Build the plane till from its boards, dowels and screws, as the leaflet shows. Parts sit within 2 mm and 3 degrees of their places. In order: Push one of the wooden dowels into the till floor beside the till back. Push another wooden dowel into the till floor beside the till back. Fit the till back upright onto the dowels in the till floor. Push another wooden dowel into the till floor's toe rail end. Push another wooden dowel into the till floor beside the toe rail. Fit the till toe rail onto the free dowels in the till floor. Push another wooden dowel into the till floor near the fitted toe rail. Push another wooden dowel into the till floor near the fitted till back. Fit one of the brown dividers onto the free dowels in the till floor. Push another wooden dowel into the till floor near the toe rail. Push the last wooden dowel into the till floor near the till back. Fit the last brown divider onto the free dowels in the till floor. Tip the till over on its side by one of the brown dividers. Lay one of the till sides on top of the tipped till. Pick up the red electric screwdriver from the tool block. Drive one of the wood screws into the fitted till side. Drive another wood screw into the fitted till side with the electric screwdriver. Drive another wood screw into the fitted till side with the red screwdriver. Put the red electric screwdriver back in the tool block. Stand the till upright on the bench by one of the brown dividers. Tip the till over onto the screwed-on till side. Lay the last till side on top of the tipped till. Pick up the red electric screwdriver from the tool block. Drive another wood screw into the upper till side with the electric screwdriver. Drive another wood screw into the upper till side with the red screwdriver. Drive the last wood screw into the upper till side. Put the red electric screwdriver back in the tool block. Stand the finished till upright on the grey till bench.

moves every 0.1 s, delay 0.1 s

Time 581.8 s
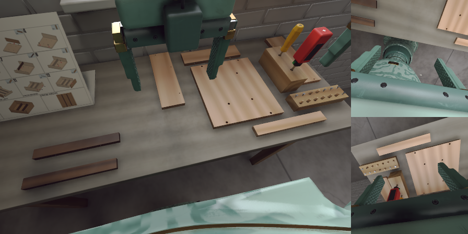C559 R594560323499600500402499480110e635534270 L501549296500600499598500520110e430491283 E488560

hold
E508497
E527489
E545482
E548480
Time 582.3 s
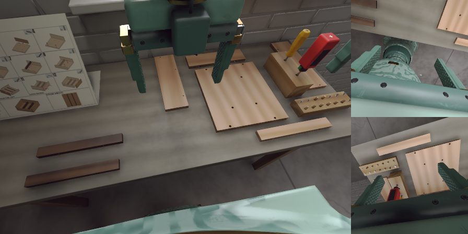C557 R601560314499600500401499488110e637534258 L506549296500600499599500512110e434492288 E493558

E534486
hold
hold
hold
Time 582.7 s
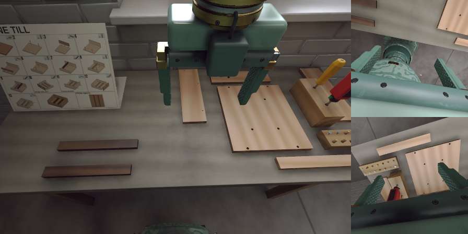C555 R609561302499600500400499500110e639535241 L514550294500600499600500500110e441493295 E500555

hold
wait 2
R504508501
R508518504
R514531506
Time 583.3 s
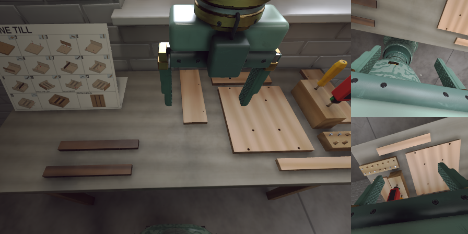C555 R610562301499600500400499500110e640535240 L514550294500600499600500500110e441493295 E500555

R519542509500499500500 L500499499
R523549510501499500500
R525551511501499500460
R525551511501499500460
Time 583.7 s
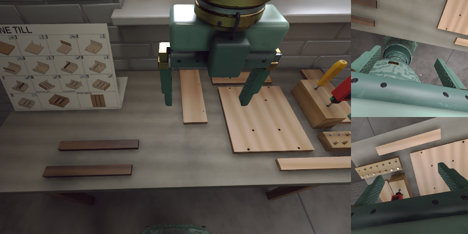C555 R618579305499600500400499499110e640533236 L514550294500600499600500500110e441493295 E500555

R524552511501499500460
R523550510501499500460
R521546509501499499468
R516535507501500499500
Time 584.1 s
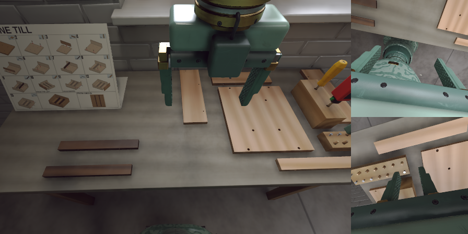C555 R629604310499600500400499498020e640538239 L514550294500600499600500500110e441493295 E500555

R510523505
R505511502
hold
hold
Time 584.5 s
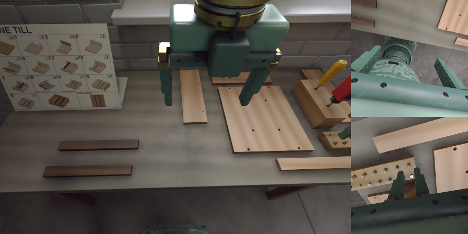C555 R633612312500600501400500498020e639541240 L514550294500600499600500500110e441493295 E500555

hold
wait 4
R499503499
R499508499
R500514499
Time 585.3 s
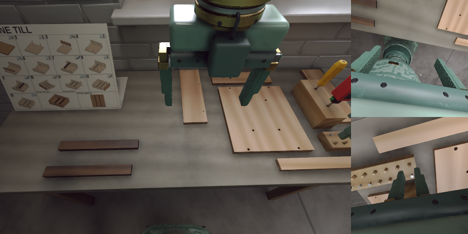C555 R633613312500600501400500498020e639541240 L514550294500600499600500500110e441493295 E500555

R500518499
R499517499
R500514499500499500500
R500509499
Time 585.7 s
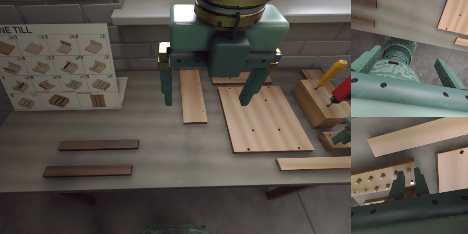C555 R633620311500600501400500498020e639544241 L514550294500600499600500500110e441493295 E500555

R500505499500500500500
R499502500
hold
hold
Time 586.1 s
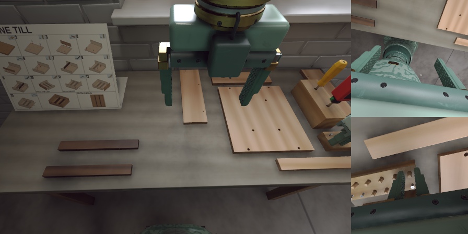C555 R633623311500600501400500497020e639545242 L514550294500600499600500500110e441493295 E500555

R500499500500500500480
hold
hold
hold
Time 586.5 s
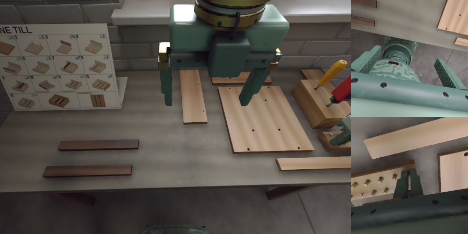C555 R633623311500600501400500497006e639545242 L514550294500600499600500500110e441493295 E500555

hold
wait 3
R500496499
R500492499
R500485499
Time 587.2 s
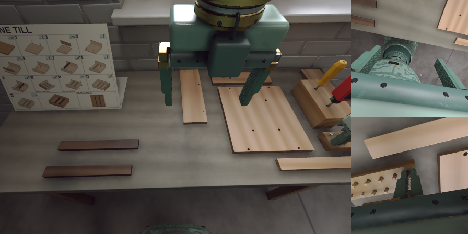C555 R633621311500600501400500497006e639544241 L514550294500600499600500500110e441493295 E500555

R500480499
R498473498499500500500
R493467496
R486461492
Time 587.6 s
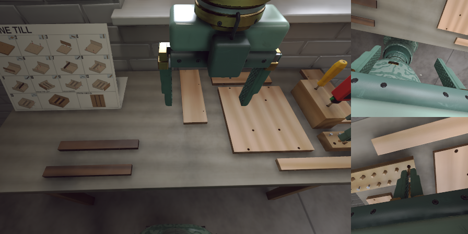C555 R632612311500600500400500497006e639541240 L514550294500600499600500500110e441493295 E500555

R479456488
R472452484
R467450482500501501500
R464451480
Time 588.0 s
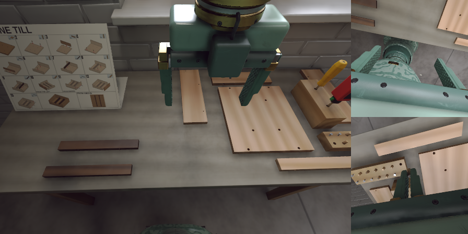C555 R621591305500600501400500498006e640531234 L514550294500600499600500500110e441493295 E500555

R462454479499501500500
R460458478
R461464479499501501500e500504505
R467473482
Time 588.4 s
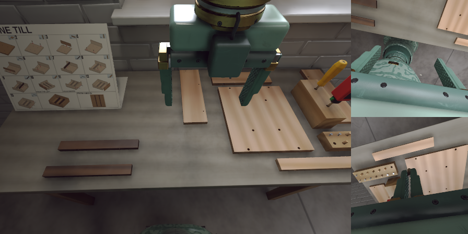C555 R607574297500600501400500499006e640528232 L514550294500600499600500500110e441493295 E500555

R477483487
R487491493
hold
hold
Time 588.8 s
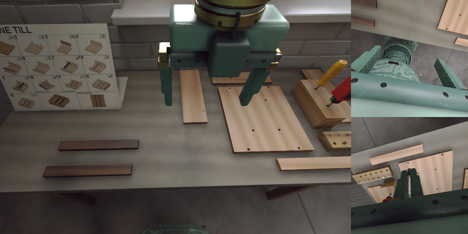C555 R599568293499600501400499499006e640530234 L514550294500600499600500500110e441493295 E500555

hold
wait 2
B502499500
B506498501
R500500500 B511496502
